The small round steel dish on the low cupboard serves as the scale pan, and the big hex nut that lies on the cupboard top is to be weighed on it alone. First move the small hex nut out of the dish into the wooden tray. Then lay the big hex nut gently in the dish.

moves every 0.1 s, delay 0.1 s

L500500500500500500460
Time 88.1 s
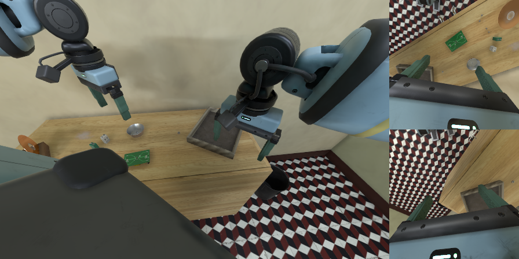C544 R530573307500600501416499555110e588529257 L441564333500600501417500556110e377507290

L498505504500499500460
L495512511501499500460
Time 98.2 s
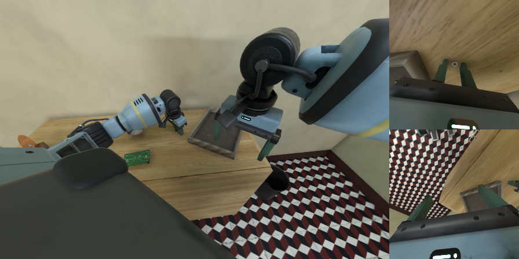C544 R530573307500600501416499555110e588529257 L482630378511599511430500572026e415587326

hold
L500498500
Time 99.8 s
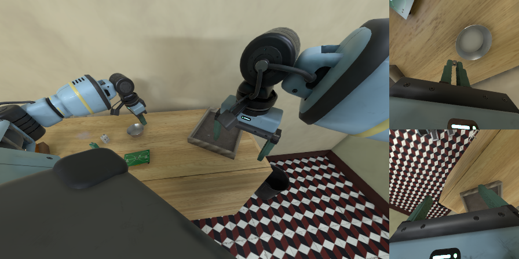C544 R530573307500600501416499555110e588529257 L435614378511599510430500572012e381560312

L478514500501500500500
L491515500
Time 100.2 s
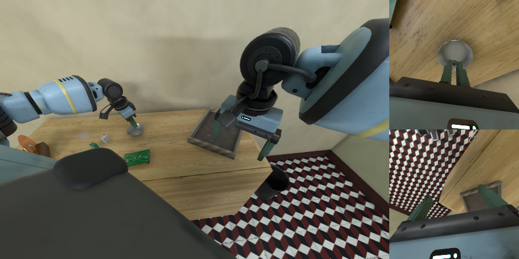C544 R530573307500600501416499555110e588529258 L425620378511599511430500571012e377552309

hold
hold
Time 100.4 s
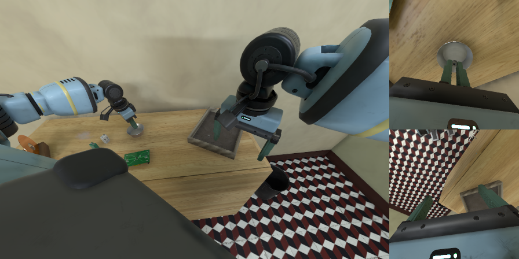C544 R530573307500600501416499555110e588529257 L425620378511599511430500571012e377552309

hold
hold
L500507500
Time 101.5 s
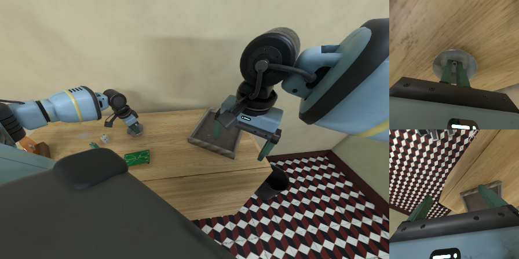C544 R530573307500600501416499555110e588529257 L425630378511599511430500571012e378557309

hold
hold
L500501500500500500510
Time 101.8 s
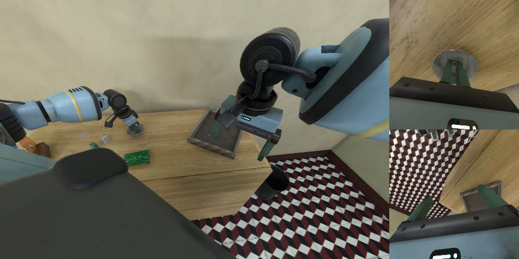C544 R530573307500600501416499555110e588529258 L425630378511599511430500571012e378557310

hold
L500500500
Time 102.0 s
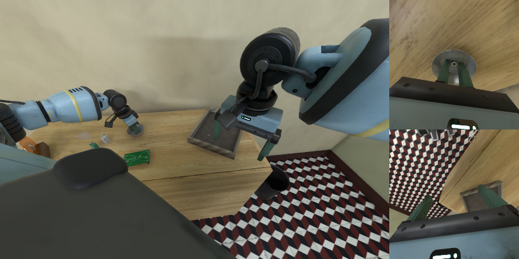C544 R530573307500600501416499555110e588529257 L425630378511599511430500571022e378557310

L500498500
L500489500
L500477500
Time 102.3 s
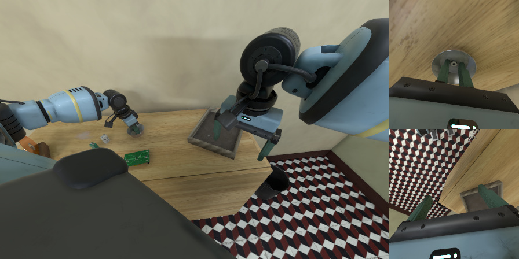C544 R530573307500600501416499555110e588529257 L425630378511599511430500571022e378557309

L500466500
L501459501500500500540
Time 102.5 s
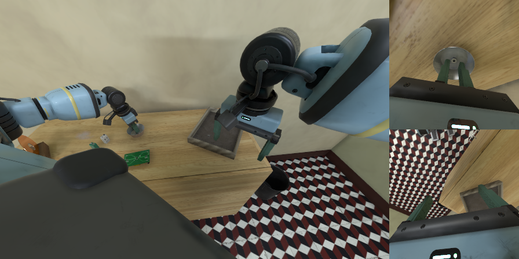C544 R530573307500600501416499555110e588529257 L425625378511599511430500571022e377554309

L501458501500500499540
L501462500500500500540
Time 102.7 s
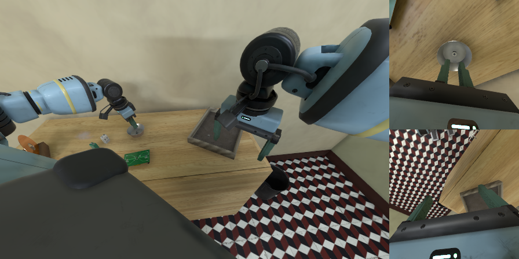C544 R530573307500600501416499555110e588529258 L425619378511599511430500571022e376550309

L501471500499500500540
L500481500
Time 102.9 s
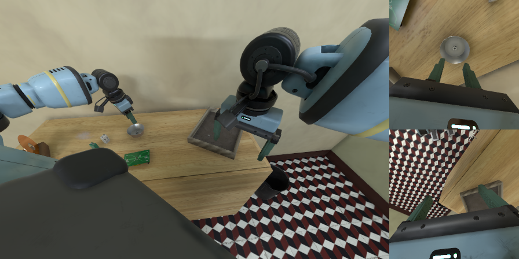C544 R530573307500600501416499555110e588529258 L425608378511599511430500571052e376547308

L500491500
hold
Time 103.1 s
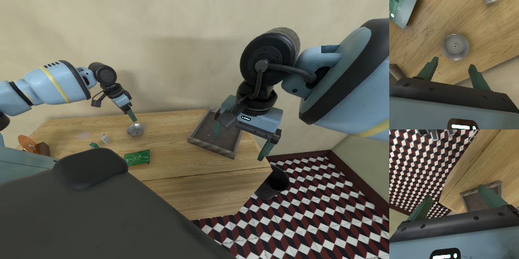C544 R530573307500600501416499555110e588529258 L425603378511599510430500571077e376547308

hold
hold
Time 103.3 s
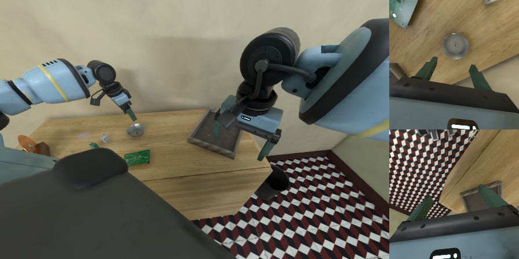C544 R530573307500600501416499555110e588529258 L425602378511599510430500571077e376547308

hold
hold
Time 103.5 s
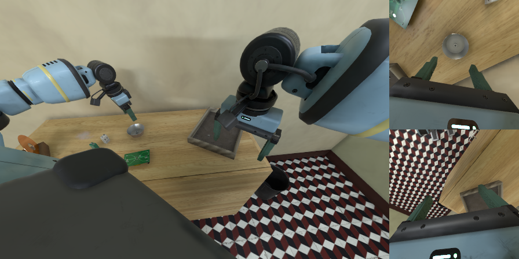C544 R530573307500600501416499555110e588529257 L425603378511599510430500571077e376547308

hold
hold
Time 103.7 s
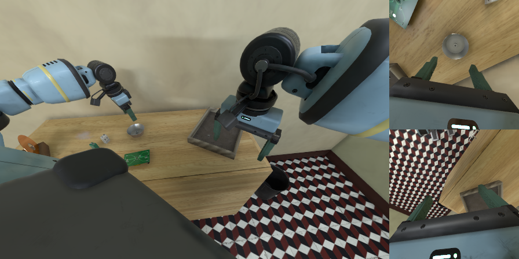C544 R530573307500600501416499555110e588529257 L425603378511599510430500571077e376547308

hold
hold
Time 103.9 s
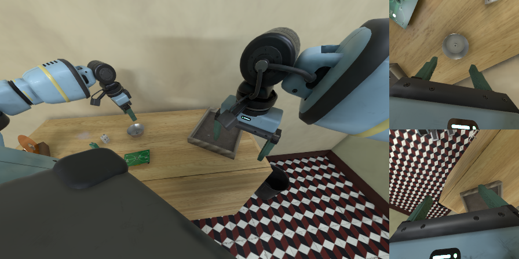C544 R530573307500600501416499555110e588529257 L425603378511599510430500571077e376547308

done
